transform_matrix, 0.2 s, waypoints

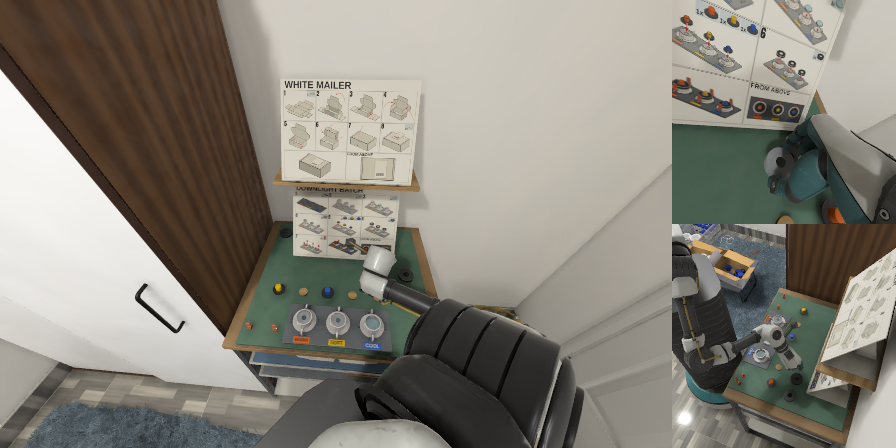R 329 -507 77, 17 4 -99, 23 -97 0, 25, tips 15 19 124, 14 73 126, 6 45 63, -10 42 56, -22 41 51. Base. Head -43 42. Camera 52 -64 754, 54 -50 -67, -68 -73 0
matrix: 0.959 0.230 0.167 0.329 0.227 -0.973 0.038 -0.507 0.171 0.001 -0.985 0.077; gripper: 0.025; thumb: 0.015 0.019 0.124; index: 0.014 0.073 0.126; middle: 0.006 0.045 0.063; ring: -0.010 0.042 0.056; little: -0.022 0.041 0.051
base: 0.000 0.000 0.000
head: -0.749 0.732

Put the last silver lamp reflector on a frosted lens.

matrix: 0.959 0.230 0.166 0.332 0.227 -0.973 0.038 -0.508 0.170 0.001 -0.985 0.076; gripper: 0.009; thumb: 0.016 0.035 0.121; index: 0.016 0.058 0.123; middle: 0.006 0.045 0.062; ring: -0.011 0.043 0.056; little: -0.021 0.041 0.051
base: -0.014 0.010 0.000
